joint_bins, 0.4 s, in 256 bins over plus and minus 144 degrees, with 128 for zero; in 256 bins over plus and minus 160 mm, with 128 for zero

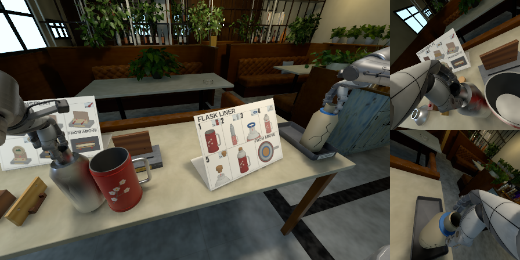R joints 89 102 -92 78 88 -57 34, 576 -779 243, 0 0 -100, 82 -58 0, 74, tips 11 6 134, 26 96 136, 7 96 135, -11 43 71. L joints 114 84 -98 142 74 -81 104, 536 265 240, 0 0 -100, -93 -37 0, 35, tips 14 -24 134, 26 -76 136, 6 -76 135, -11 -44 65. Torso joints 621. Base. Camera 140 -24 520, 81 -21 -55, -25 -97 0

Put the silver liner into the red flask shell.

128 128 128 128 128 128 128 183 128 128 128 128 128 128 128 128 128 128 128 128 128 128 128 128 128 128 128 51 127 127 128 128 128 128 128 128 128 128 127 126 128 128 128 128
